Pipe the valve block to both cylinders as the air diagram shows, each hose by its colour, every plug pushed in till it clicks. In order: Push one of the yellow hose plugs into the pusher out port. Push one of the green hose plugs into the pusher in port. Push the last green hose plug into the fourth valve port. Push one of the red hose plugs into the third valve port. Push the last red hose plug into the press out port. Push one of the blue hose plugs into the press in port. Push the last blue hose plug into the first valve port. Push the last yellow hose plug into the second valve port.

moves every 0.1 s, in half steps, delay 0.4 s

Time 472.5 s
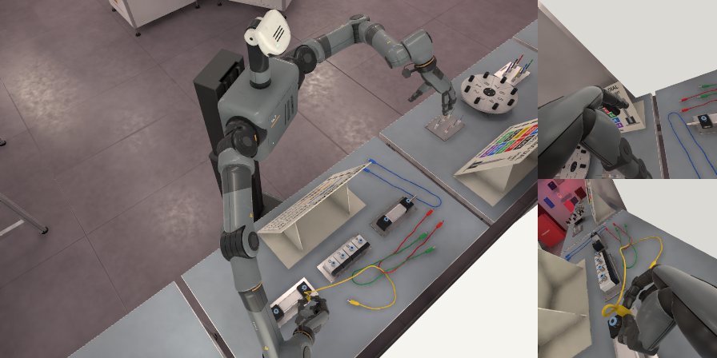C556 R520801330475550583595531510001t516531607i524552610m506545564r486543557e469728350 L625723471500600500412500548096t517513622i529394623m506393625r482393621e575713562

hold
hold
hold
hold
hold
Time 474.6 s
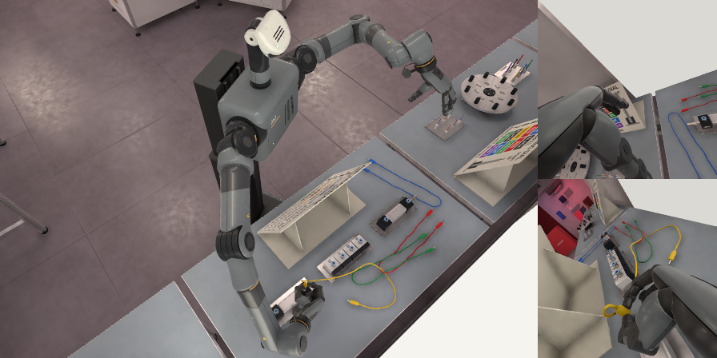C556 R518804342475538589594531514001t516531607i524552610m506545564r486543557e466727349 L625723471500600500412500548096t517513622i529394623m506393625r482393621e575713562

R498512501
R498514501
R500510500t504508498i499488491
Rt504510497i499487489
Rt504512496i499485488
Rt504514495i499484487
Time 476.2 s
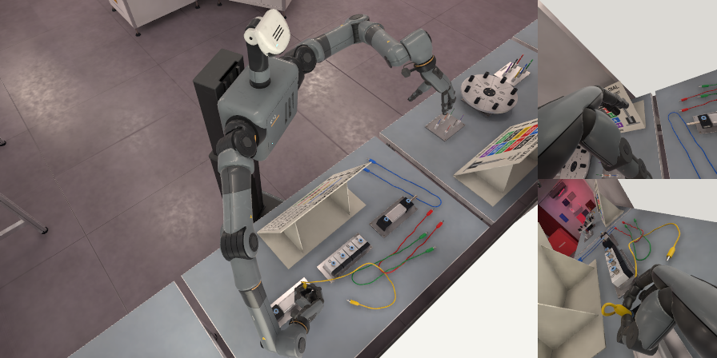C556 R518809342476538590595527514001t518531607i524552610m506545564r486543557e468733351 L625723472500600500412501548096t517513622i529394623m506393625r482393621e575713562

R500498500
R500496500
hold
hold
Rt503515493i499486489
Rt501505498i499495497
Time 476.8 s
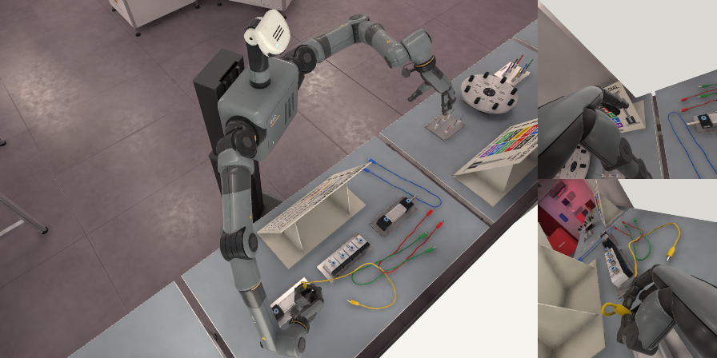C556 R518809342476538589595528514001t517531607i524552610m506545564r486543557e468732351 L625723471500600500412500548096t517513622i529394623m506393625r482393621e575713562

R500500500t500499500i500501500
Rt500498500
Rt500498500i500502500
Rt501497500i500502500
Rt501494500i501507499m500500502r500499501
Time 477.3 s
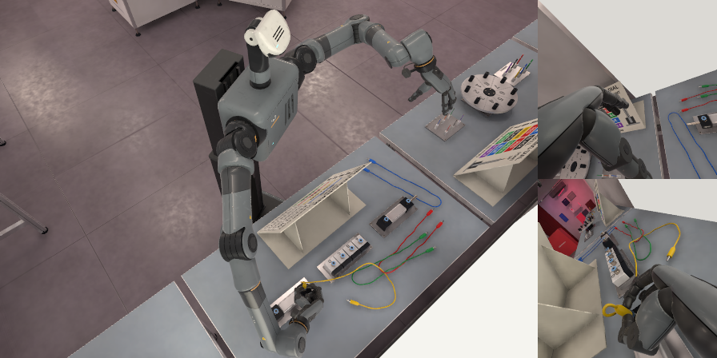C556 R518808342476537589595528514001t516531607i524552610m506545564r486543557e468732350 L625723471500600500412500548096t517513622i529394623m506393625r482393621e575713562

Rt501490501i501513499m500499505r500499505
Rt501495500i501511499m500498507r500498506
Rt501500500m500499507r500498507
Rt500504500i500501500m500500506r500499505
Rt500505500
Rr500500502
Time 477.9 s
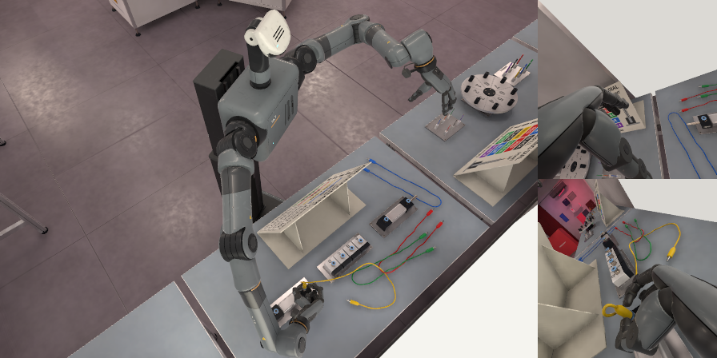C556 R518808342476537589595528514013t517523607i525560610m506545566r487542558e468732350 L625723471500600500412500548096t517513622i529394623m506393625r482393621e575713562

hold
hold
R500488485
R500474468m500500501
R502452462
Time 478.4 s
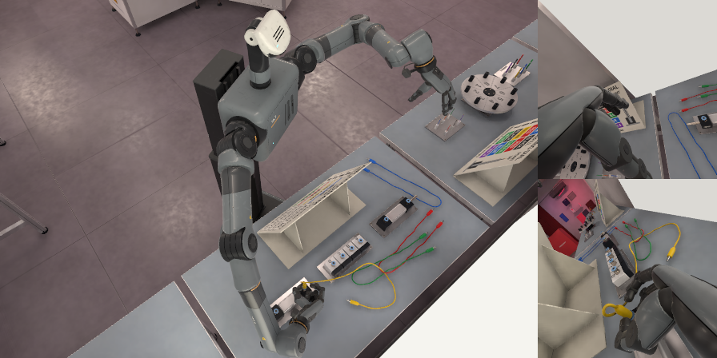C556 R518808342476537589595528514012t517526608i526566609m506544574r487540566e468732350 L625723471500600500412500548096t517513622i529394623m506393625r482393621e575713562

R503434471499500498500
R504418494492496490500
R506412526486492482500
R510408546490492485500
R514410550495492493500
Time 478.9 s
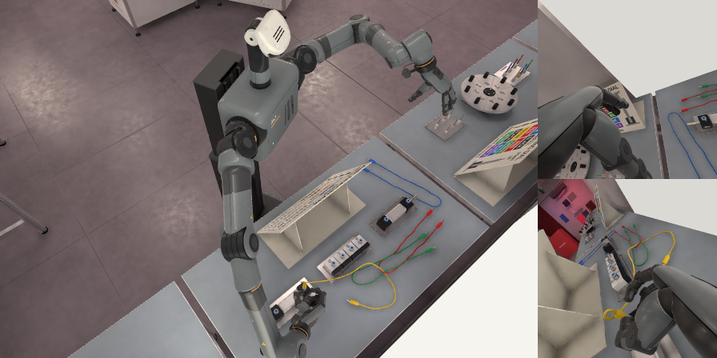C556 R518801336476538589595527514012t517527608i526566609m506544575r487540567e469732350 L625723471500600500412500548096t517513622i529394623m506393625r482393621e575713562

R518418540500494500500
R519428527502498506500
R517446515
R512462508503500501500
R506480504
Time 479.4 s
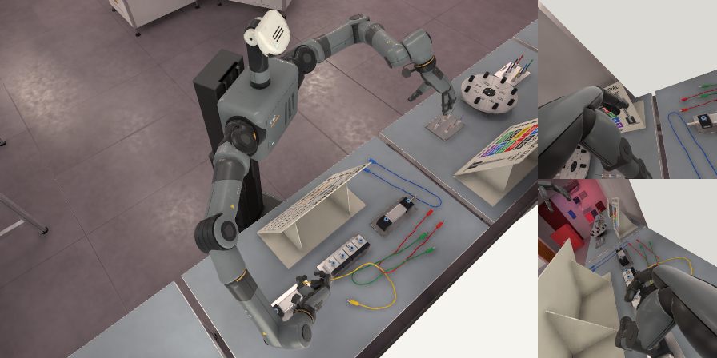C556 R521778344474547584596519518012t517527607i526566609m506544575r487540567e456710349 L625723471500600500412500548096t517513622i529394623m506393625r482393621e575713562

R501492502
hold
hold
R500500500 L500498500
R500490500e503484501 L500490500e501490502
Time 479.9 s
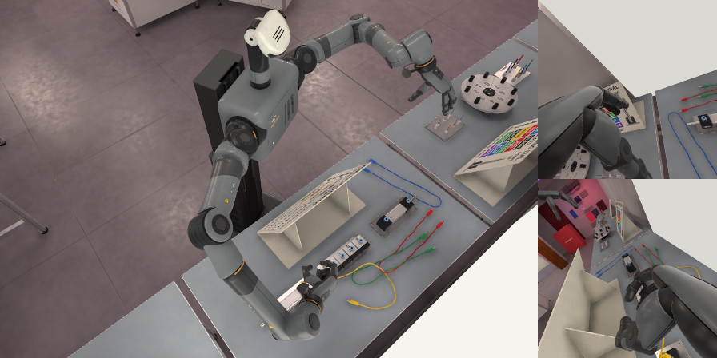C556 R524767347473545585596522519012t517527607i526566609m506544575r487540567e453704350 L625723471500600500412500548096t517513622i529394623m506393625r482393621e575713562

R500474500e504470500 L500474500e500474500
R501458502e498462501 L501458502e501466497
R499454503e496460501 L499452503e504460499
R500462500e498464501 L498460501e500464500
R500464500e500466500 L500464500e500466500
R500468500e500466500 L502468499e500468500
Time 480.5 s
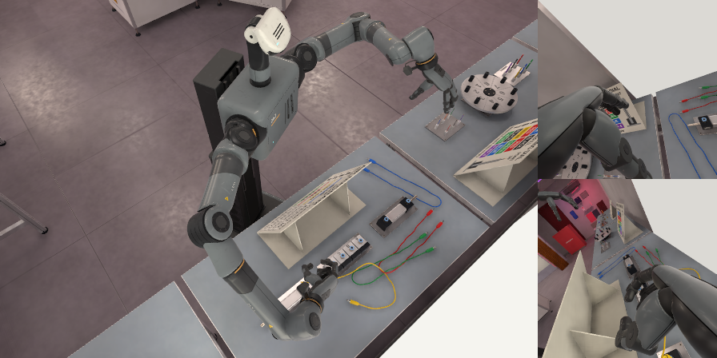C556 R524763347473545585596521519012t517527607i526566609m506544575r487540567e453701350 L625719471500600500412500548096t517513622i529394623m506393625r482393621e575710562

R502470499e502466499 L500470500e499466503
R500482500e506474498 L500482500e497472503
hold
L498502501
hold
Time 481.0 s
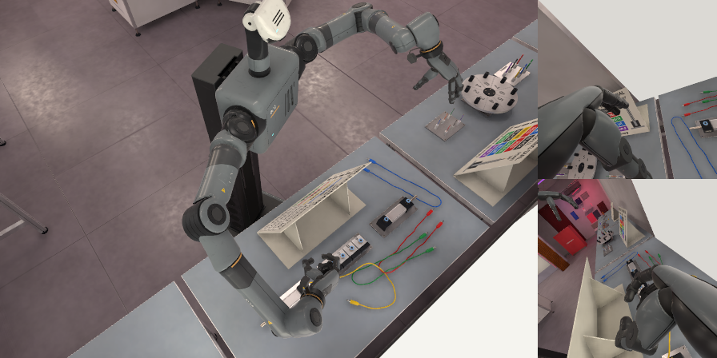C556 R524752347473545585596521519012t517527607i526566609m506544575r487540567e453691350 L625709471500600500412500548096t517513622i529394623m506393625r482393621e576700561

hold
hold
B500500497
B500500491
B500500482
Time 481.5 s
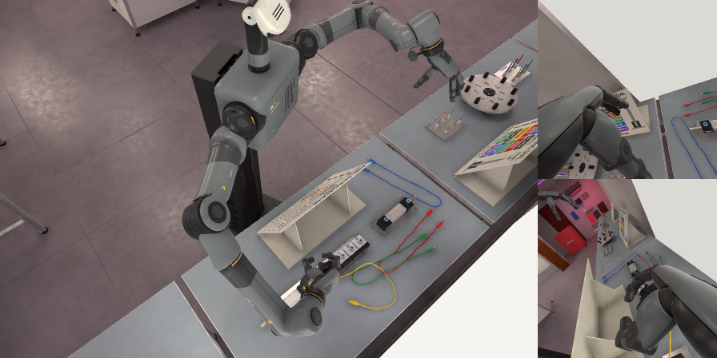C556 R524751347473545585596521519012t517527607i526566609m506544575r487540567e453687350 L625707471500600500412500548096t517513622i529394623m506393625r482393621e575697562

B500500472
R497502497 L498498496 B500500463
L498498495 B500500455
B500500449
B500500442
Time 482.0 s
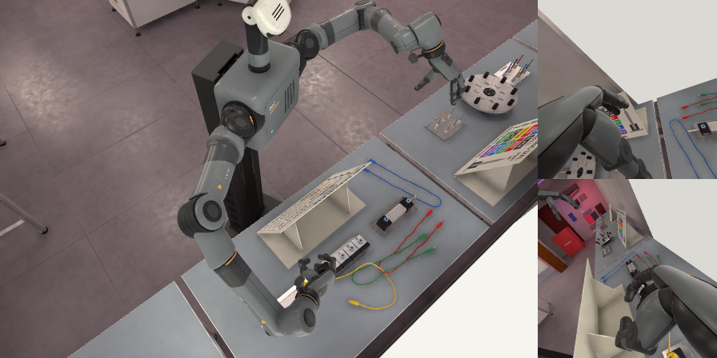C556 R520751346476545586596522516012t517527607i526566609m506544575r487540567e450687350 L625707467500600500414500551096t517513622i529394623m506393625r482393621e577697560

R498498501 L500500500 B500500436
B500500430
R497500500 B500500426
R497500500500502500500 B500500422
B500500420
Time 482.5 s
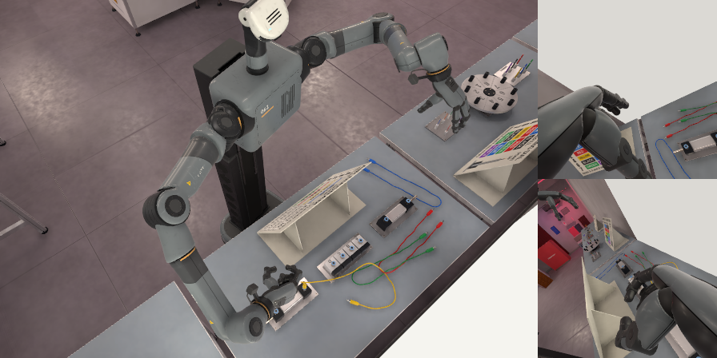C556 R494751339492545589598522498012t517527607i526566609m506544575r487540567e428687356 L619707438500600500425500566096t517513622i529394623m506393625r482393621e589697540

B500500417
B500500417
B500500416
B500500418
B500500421
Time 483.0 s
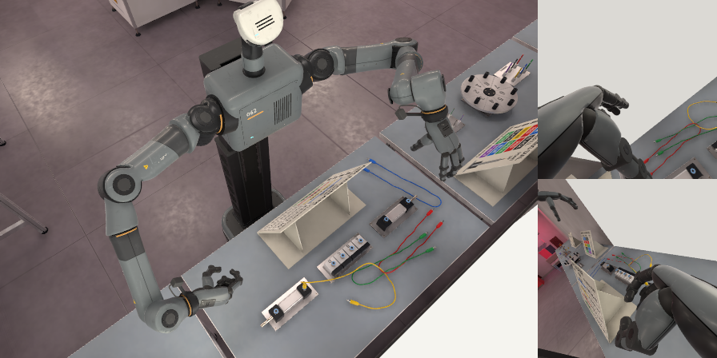C556 R453751339518545587593522469012t517527607i526566609m506544575r487540567e395687373 L602707398500600500446500584096t517513622i529394623m506393625r482393621e602697505

B500500424
B500500429
B500500433
B500500439
B500500446
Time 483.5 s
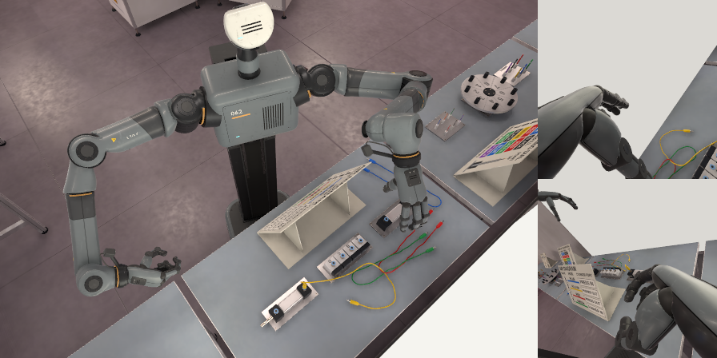C556 R411751351544545578579522443012t517527607i526566609m506544575r487540567e367687402 L571707362500600500474500597096t517513622i529394623m506393625r482393621e603697464

B500500453
R502500498 B500500461
B500500469
R502498500500498500500 L504500500 B500500478
R502498500 B500500487
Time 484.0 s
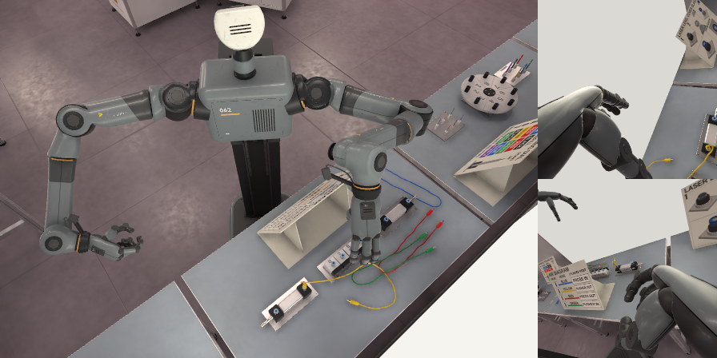C556 R383751369561545565564521426012t517527607i526566609m506544575r487540567e351687430 L541707343500600500497500600096t517513622i529394623m506393625r482393621e596697433

R504500498 L504500502
hold
hold
hold
L500500500
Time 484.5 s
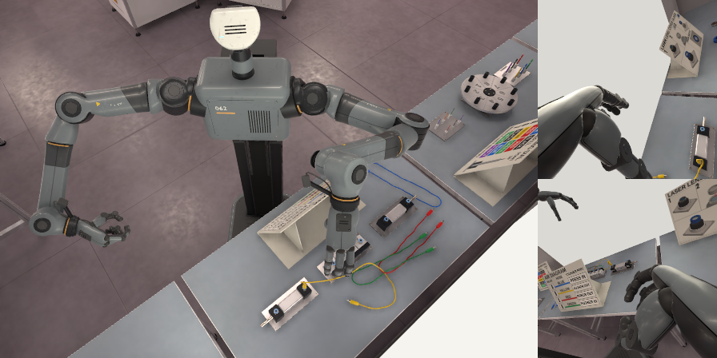C556 R374751377566545560557521421012t517527607i526566609m506544575r487540567e346687442 L528707337500600500507500600096t517513622i529394623m506393625r482393621e590697420

hold
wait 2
Lm500508500r500502501
Lm500530495r502525501
Li500501500m500553475r505554485
Lm500551455r504559459
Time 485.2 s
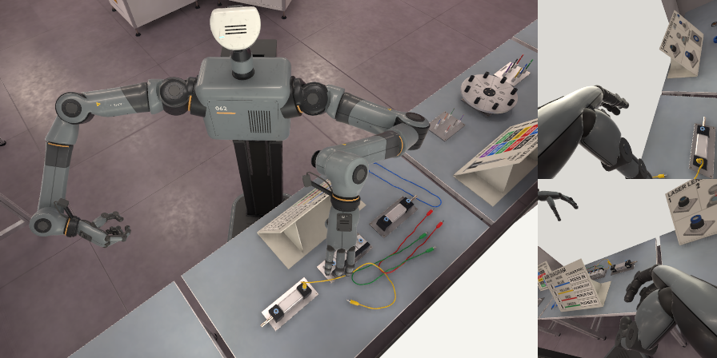C556 R374751377566545560558521421012t517527607i526566609m506544575r487540567e347687442 L529707337500600500506500600096t517513622i529394623m506393625r482393621e590697421

Lm500530458r502538447
hold
hold
Lr500500495
L502504500t500497501i499508502m500500499
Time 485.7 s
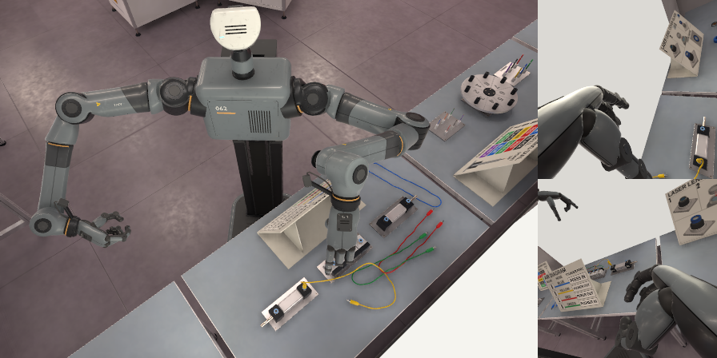C556 R374751377566545560558521421012t517527607i526566609m506544575r487540567e347687442 L529707337500600500506500600073t517513622i529395624m506452590r487455594e590697421

L510522496504500496500t500492502i499514502r500500499
L520542493510502491500t500488501i499515498
L529564487519502483500t500490501i499511495
L535580484525500475500t500490497i499510488
L543594488528500467500t500489492i499511487
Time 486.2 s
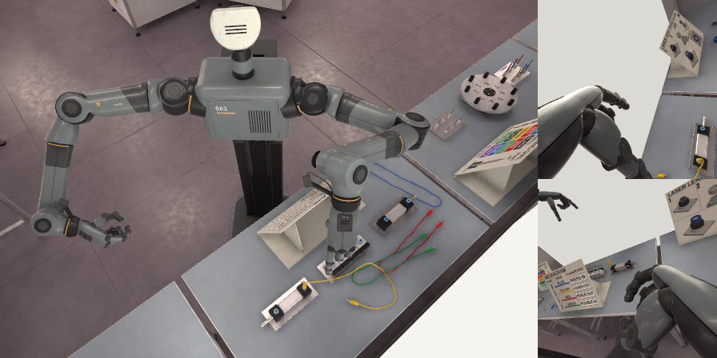C556 R374751377566545560558521421012t517527607i526566609m506544575r487540567e346687442 L529708337500600500506500600067t517512622i528400625m506456575r487460567e590697421

L552600497526498461500t500488486i499511490
L562598509520496461500t500489486i499510495
L567592519512492465500t500490491i499509498
L575588528504488468500t500490497
L576582534499488470500t500495499i500504500
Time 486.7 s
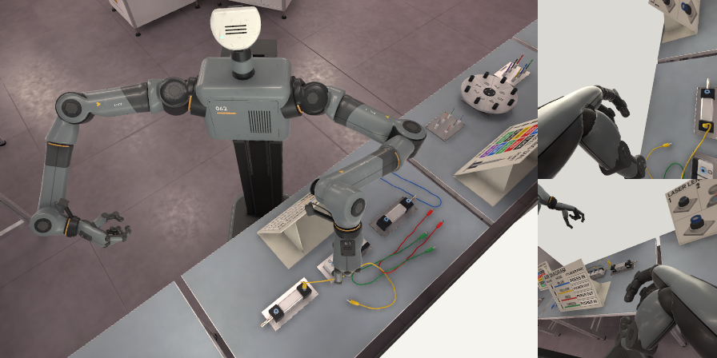C556 R374751377566545560558522421012t517527607i526566609m506544575r487540567e346687442 L540729335522595520504478597037t517492619i527422612m506456575r487460566e588701417

L578580538495486474500t500497500
L578576542489482475500t500498500
L582572546487480477500t500497500e522490547
L582568550485478481500t500496500
L583566554483478485500t500498499i500503499m500500499
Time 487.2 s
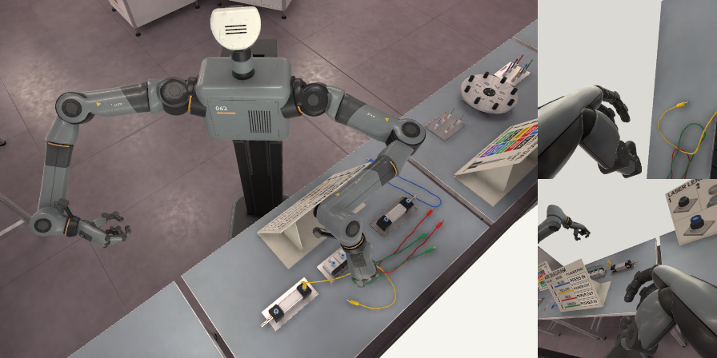C556 R374751377566545560558521421012t517527607i526566609m506544575r487540567e346687442 L562755343548582531485473595017t517478608i526433609m506456575r487460566e591705423

L585564556481476487500t500498500i500501500m500501500
L583560556481476487500i500502499m500500499
L583558556481476489500i500499500m500500501
L585556558482476491500
L585556560482476493500
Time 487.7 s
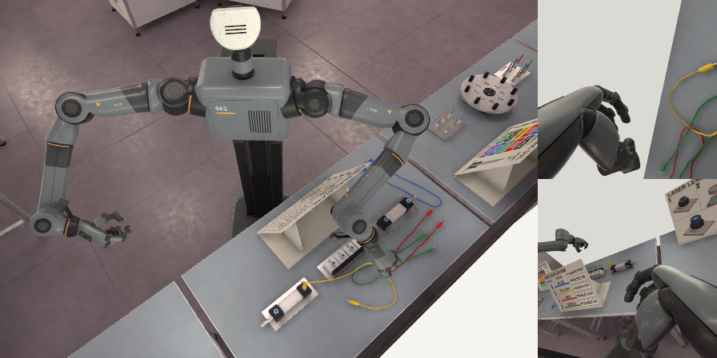C556 R374751377566545560558521421012t517527607i526566609m506544575r487540567e347687442 L583772355555578530464490593012t517474607i526435608m506456575r487460566e596703434

L583554562482478493500i500499501
L583556564484480495500
L583554564486482497500m500500499
L581554564488486497500
L577554562492490498500
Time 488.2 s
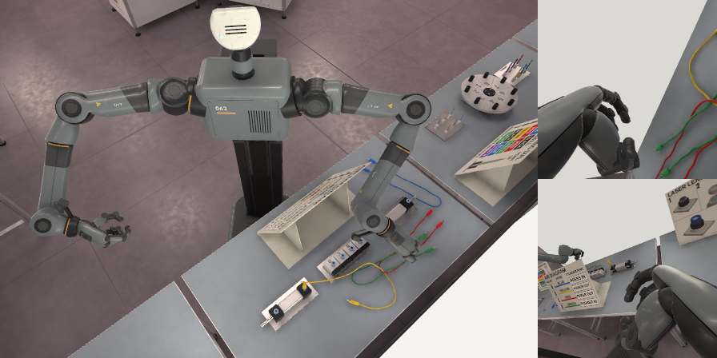C556 R374751377566545560558521421012t517527607i526566609m506544575r487540567e347687442 L606787370555578529443509582012t517473608i526434608m506456575r487460566e598700444

L567552553
L554548545
L538542534
L523532521e500516502
L513524513e498510494
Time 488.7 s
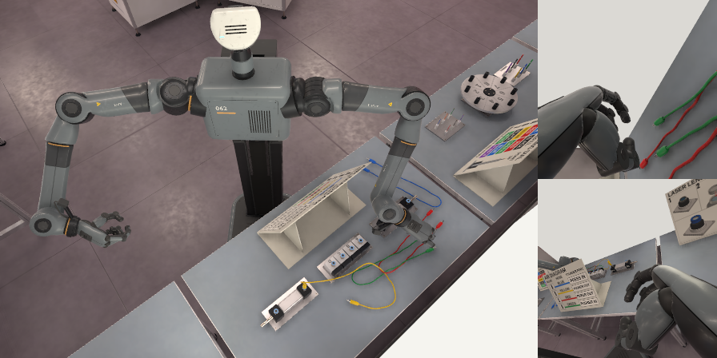C556 R374751377566545560558521421012t517527607i526566609m506544575r487540567e346687442 L628802387553580528433519572012t517473608i526434609m506456575r487460566e599700450

L506512502e498506496
Le500506502
hold
hold
hold
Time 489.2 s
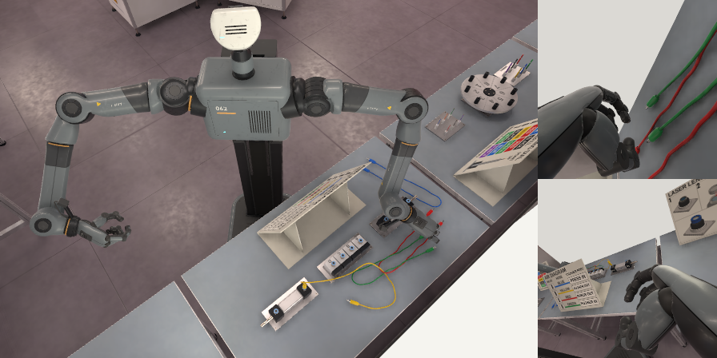C556 R374751377566545560558521421012t517527607i526566609m506544575r487540567e346687442 L636811394553580528433519572012t517473608i526434609m506456575r487460566e599704452

L500502502i500501500
L498512502500498500500t500498499i500502499
L496526502t500496498i500504498m500500498r500500498
L494536502498498500500t500499500i500501500m500500501r500500501
L492540502498498500500t500498500i500502500m500500499r500500499
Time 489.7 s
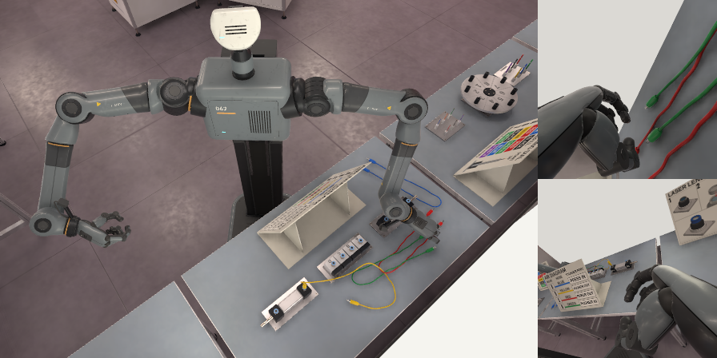C556 R374751377566545560558521421012t517527607i526566609m506544575r487540567e346687442 L636812394553580528433519572012t517473608i526434609m506456575r487460566e599705452

L494536502500498500500t501496499i500504499m500500497r500500497
L496528504t500501501i500499501m500500501r500500501
L498518504i500498501m500500502r500500502
L498512502
L498508502
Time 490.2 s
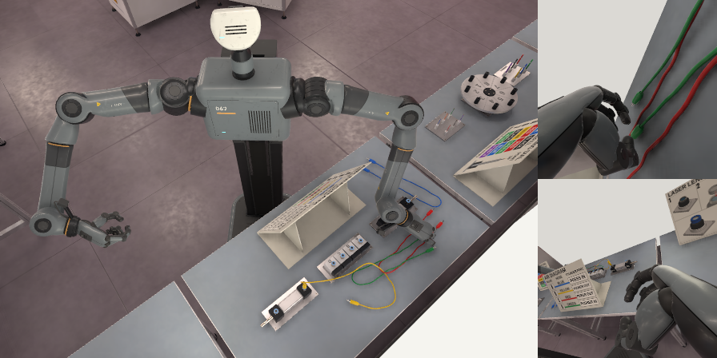C556 R374751377566545560558521421012t517527607i526566609m506544575r487540567e346688442 L634820394552580529432519571007t517471607i525437608m506456574r487460566e598712452

hold
hold
Lt501503501
hold
Lt501500501i500503500
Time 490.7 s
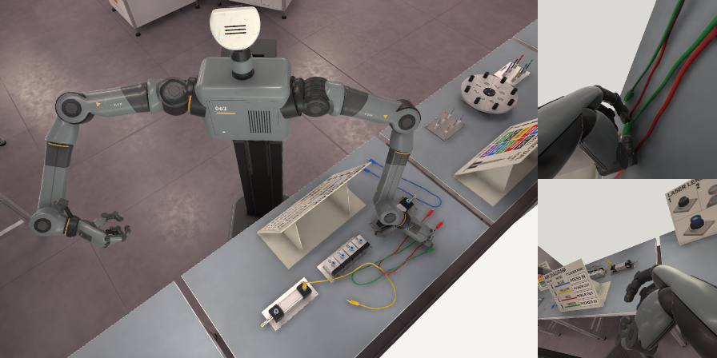C556 R374751377566545560558521421012t517527607i526566609m506544575r487540567e346687442 L634823394553580529432519571007t517470607i526436609m506456575r487460567e597716452

Lt501497501i500505500
hold
Li500505500
Lt501497500i500505500
Li500505500
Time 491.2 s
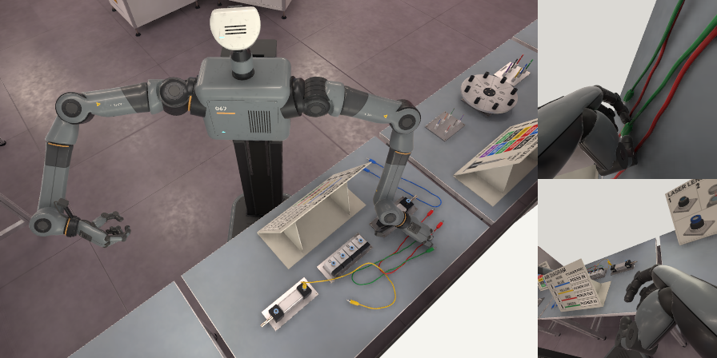C556 R374751377566545560558521421012t517527607i526566609m506544575r487540567e346688442 L634823394552580529432519571007t516470607i525437609m506456575r487460567e597716452

Lt501496500i500506500
Lt501496500
Lt501499499i500502499
Lt501496497i500505497m500500498r500500498
Lm500500497r500500497
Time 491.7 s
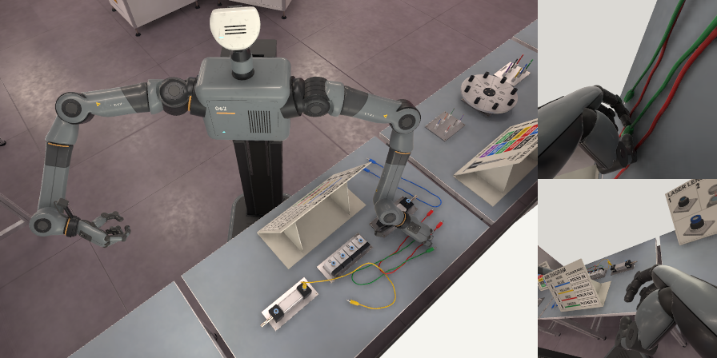C556 R374751377566545560558521421012t517527607i526566609m506544575r487540567e346688442 L634823394553580529432519571002t517467608i525442609m506456575r487460567e597716452

Lm500500497
L500506504t501496499m500500497r500500497
L500500504m500500497r500500497
L500494504m500500497r500500497
L500486502m500500497r500500497
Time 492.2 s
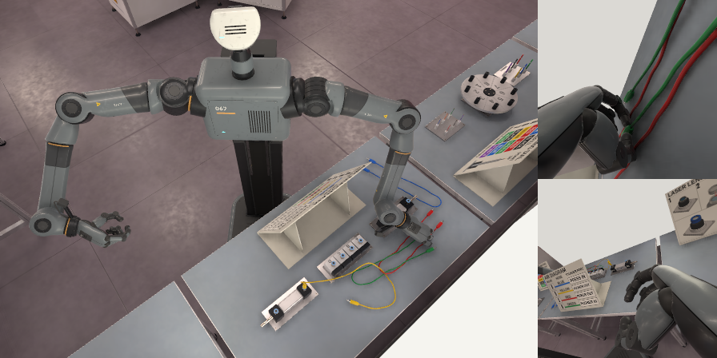C556 R374751377566545560558521421012t517527607i526566609m506544575r487540567e346688442 L634823394553580529432520571000t517466607i525443609m506456573r487460565e597716452

L500480500t501498499i500504498m500500497r500499498
L500476500i500503499
L500476500m500500501r500499500
L500484500r500500501
hold
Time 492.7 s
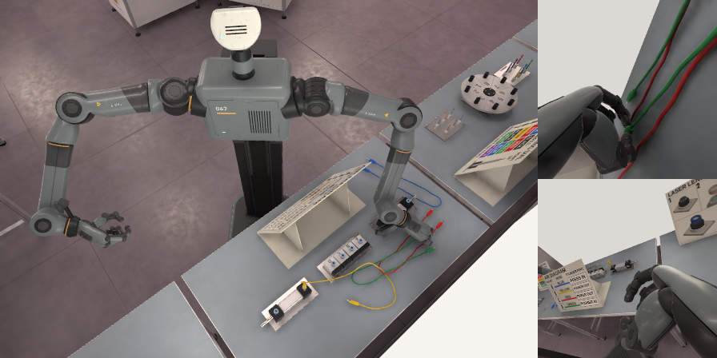C556 R374751377566545560558522421012t517527607i526566609m506544575r487540567e346688442 L634821395552580529432519571000t517466607i525443609m506456568r487459560e598715452

hold
hold
L498480494t501495498i499505497
L495458486t501492497i499508495m500500499r500500499
L485440473t502491497i499509495m500500497r500499498
L472432461
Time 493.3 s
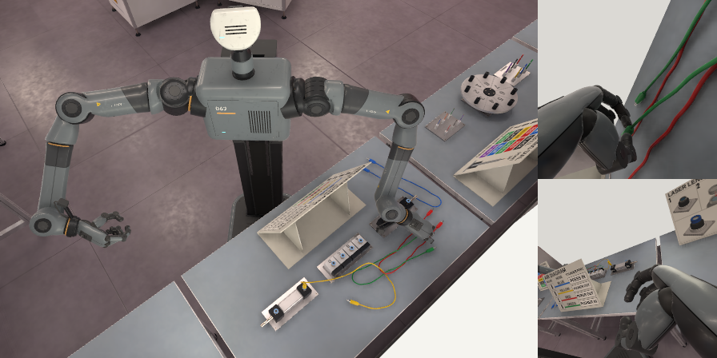C556 R374751377566545560558521421012t517527607i526566609m506544575r487540567e346688442 L634817395552580529432519571000t517466607i525443609m506456568r487459560e599710452

L455432446t502490496i499510494m500500497r500499498
L441438435t503489495i499512493m500499498r500499498e499484474
L429450432498502502500t503487493i499514491e497504474
L421458430498506504500t503489495i499512493m500499499e497516480
L417468432494516506500i499511493m500500499r500500499e497516484
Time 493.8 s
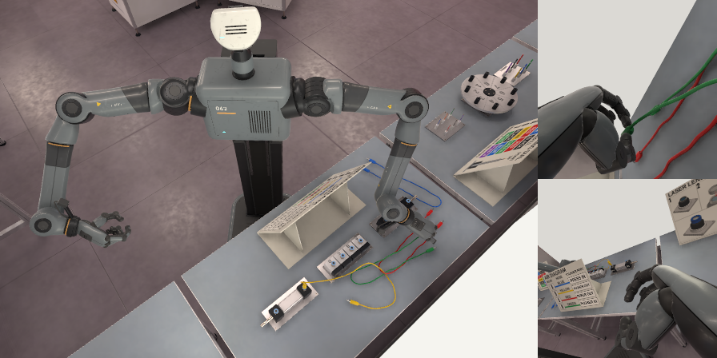C556 R374751377566545560558521421012t517527607i526566609m506544575r487540567e346688442 L631806389552580529432519571000t516466607i525443609m506456566r487458559e599702451

L415476434490526509500t504492496i499509494e497508484
L415478436489534515500t504491496i499510494
L413482438489540519500
L413486440489544521500t504489495i499512492
L413488442493548524500t504487494i499513491
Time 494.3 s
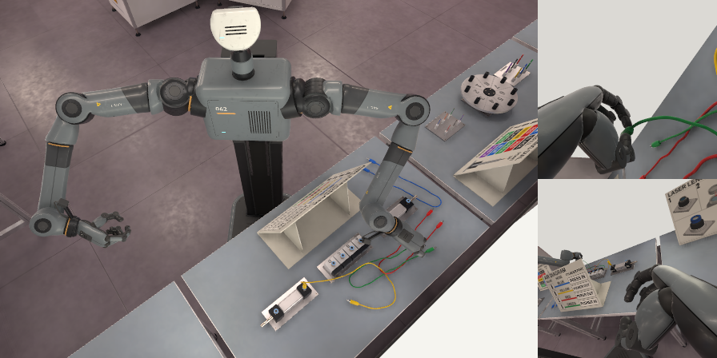C556 R374751377566545560558522421012t517527607i526566609m506544575r487540567e346688442 L611793371552582523436519574000t515465607i525444610m506455564r486457557e599703446

L413490444497548526500t505485493i499515490
L413492442501548530500t505483491i499517488
L413496442506546532500t506482490i499518487
L415496444510542535500
L415498446512538537500t506483491
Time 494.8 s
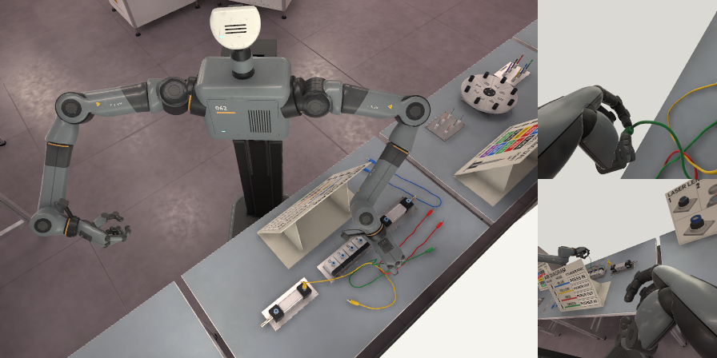C556 R374751377566545560558521421012t517527607i526566609m506544575r487540567e347687442 L587788353541591498464518592000t515465607i525444610m506455563r486457556e598702444

L420498448516534537500
L428498452516530535500
L436498459516522533500
L442502465516516533500
L444502467518514533500
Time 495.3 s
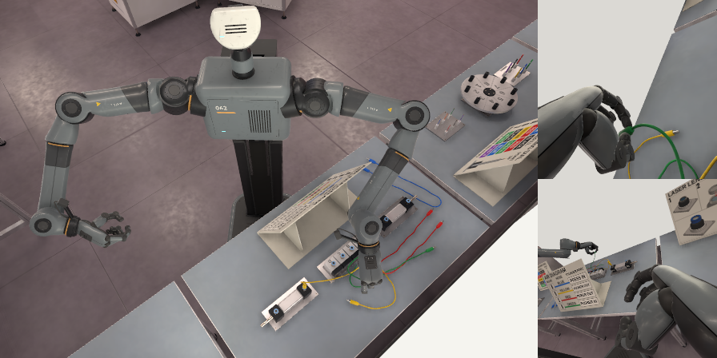C556 R374751377566545560558521421012t517527607i526566609m506544575r487540567e347687442 L562787338510599494500506600000t515464607i525444610m506455563r486457556e597704438

L442504465520512535500
L436506465520510537500
L430508464522508541500
L426510464524504547500
L425514468524500549500
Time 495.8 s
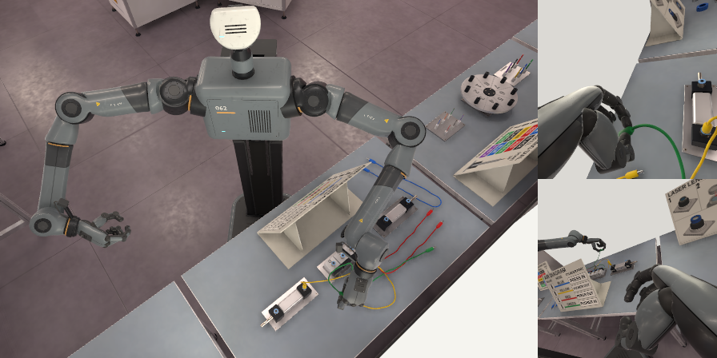C556 R374751377566545560558521421012t517527607i526566609m506544575r487540567e347687442 L543788328479597511521493598000t515464607i525444610m506455563r486457556e591707424

L423518470524498551500t506487493i499515489
L423522474520494547500t505491496i499511492m500499499
L425528480516492541500t505493497i499509493m500500499
L436532489511492529500
L448534497505494516500t505492497i499510493m500500501
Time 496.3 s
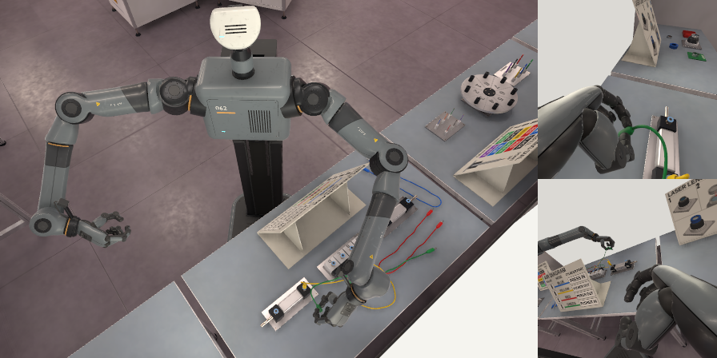C556 R374751377566545560558522421012t517527607i526566609m506544575r487540567e346687442 L523789319445577532532484594000t515464607i525444610m506455563r486457556e577721409

L466530502t505490496i499512492
L482524503i499511492e486506493
L492514502500500500500t504492497i499510494
hold
hold
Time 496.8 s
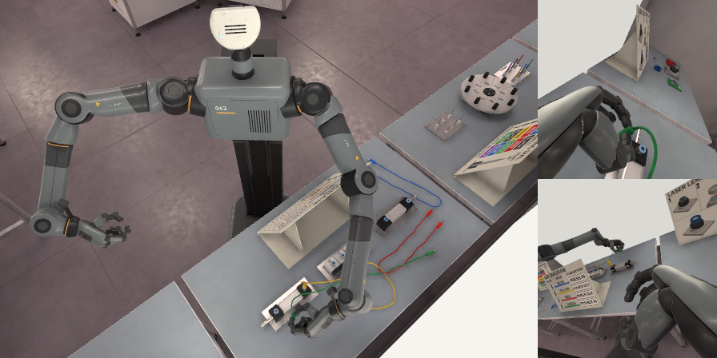C556 R374751377566545560558522421012t517527607i526566609m506544575r487540567e346687442 L503796315422550537533482593000t516465607i525444609m506455562r486457556e558733400

hold
hold
hold
hold
hold
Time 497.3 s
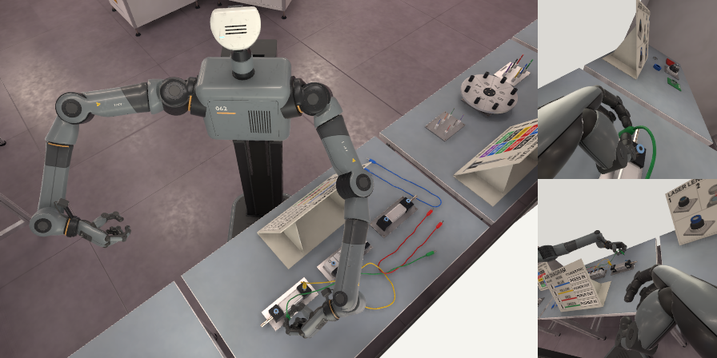C556 R374751377566545560558521421012t517527607i526566609m506544575r487540567e347687442 L501799315421549537533482593000t516465607i525444610m506455563r486457556e555734399

hold
hold
hold
L492502508506500504500
L481504513512500507500
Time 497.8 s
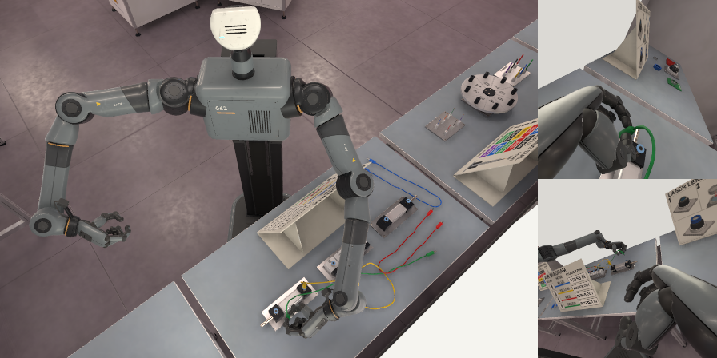C556 R374751377566545560558521421012t517527607i526566609m506544575r487540567e346687442 L501799315421550537533482593000t516465607i525444610m506455563r486457556e555734400

L471504519515500511500
L467504522519500513500
L469506520517500513500
L475504517515500511500
L481504513512500509500
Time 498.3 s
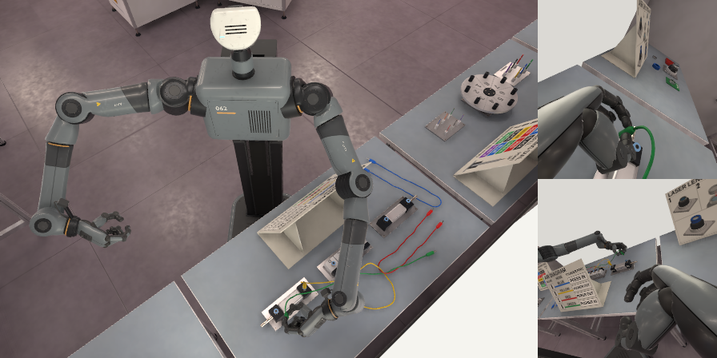C556 R374751377566545560558521421012t517527607i526566609m506544575r487540567e347687442 L499800316420546539533479592000t516465607i525444610m506455563r486457556e554735400

L488504509506500504500
L494504504502500502500
hold
hold
hold
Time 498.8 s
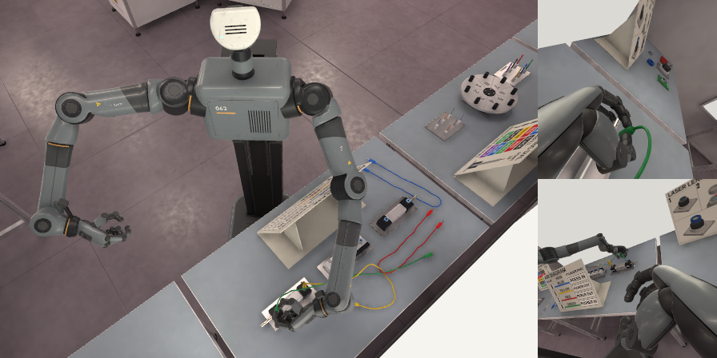C556 R374751377566545560558521421012t517527607i526566609m506544575r487540567e346687442 L491800321416531545536470588000t516465607i525444610m506455563r486457556e551737400

L502502502
L504506502498500502500
L502512500
L500514500
hold
